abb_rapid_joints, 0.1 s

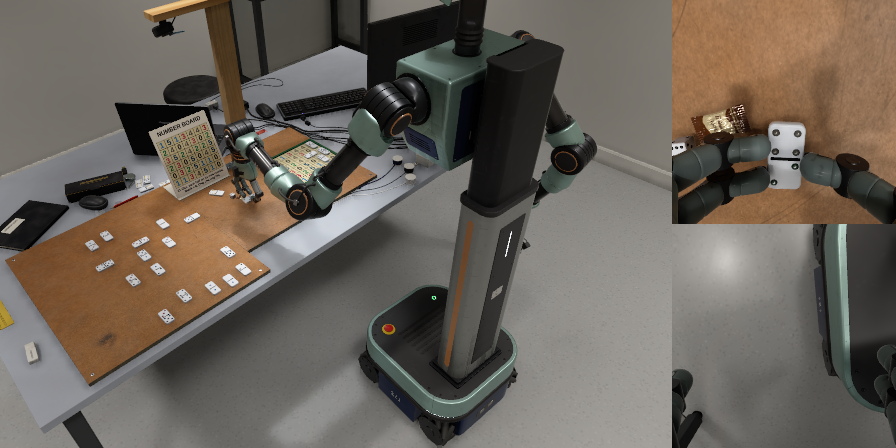R joints -46 10 78 14 -31 -89, 2 -309 447, 0 0 -100, 9 100 0, 126, tips 0 -75 146, 12 74 147, -12 74 147. L joints 19 28 89 28 -108 4, 500 407 789, 0 0 -100, -100 -8 0, 18, tips 0 19 130, 12 -16 131, -12 -16 131. Torso joints 656. Base. Camera -733 1007 1793, 61 -46 -64, -62 -78 -3
T_ROB_R: MoveAbsJ [-46.3,10.0,77.6,13.5,-31.5,-89.3], vmax, fine, tool0;
T_ROB_R: g_MoveTo 126.1;
T_ROB_R: Set_thumb [0.0,-74.9,145.6];
T_ROB_R: Set_index [11.5,73.6,146.7];
T_ROB_R: Set_middle [-11.5,73.6,146.7];
T_ROB_L: MoveAbsJ [19.2,28.4,89.3,28.2,-108.4,4.3], vmax, fine, tool0;
T_ROB_L: g_MoveTo 17.6;
T_ROB_L: Set_thumb [0.0,18.6,129.5];
T_ROB_L: Set_index [11.5,-16.1,130.7];
T_ROB_L: Set_middle [-11.5,-16.1,130.7];
Set_torso [655.6];
Set_base [0.0,0.0,0.0];

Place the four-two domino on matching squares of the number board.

T_ROB_L: MoveAbsJ [22.6,19.6,88.3,19.3,-110.8,3.9], vmax, fine, tool0;
T_ROB_L: g_MoveTo 2.8;
T_ROB_L: Set_thumb [0.0,14.8,127.6];
T_ROB_L: Set_index [11.5,-13.4,129.6];
T_ROB_L: Set_middle [-11.5,-13.4,129.6];
Set_base [0.0,-0.1,0.0];
